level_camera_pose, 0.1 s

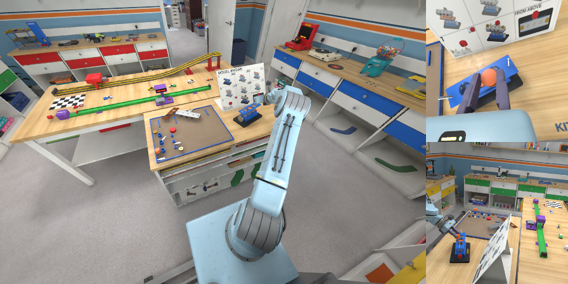R 321 540 872, -26 58 77, 95 0 32, 27. Base. Camera 699, 0 75 66, 100 0 0
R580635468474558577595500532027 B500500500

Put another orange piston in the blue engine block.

R580635468474558577595500532000
